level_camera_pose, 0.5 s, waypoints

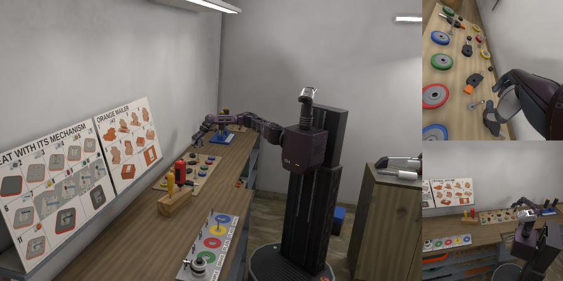R -56 725 1998, 0 100 0, -82 0 -57, 10, tips 14 23 91, 14 56 92, 5 36 62, -8 34 55, -18 33 50. Base. Camera 817, 1 32 95, 100 -4 0
R486681750500600500418500443010t500500500i500500500m500500500r500500500l500500500 B500500500

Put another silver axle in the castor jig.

R486689750500600500418500442012t500499500m500500499
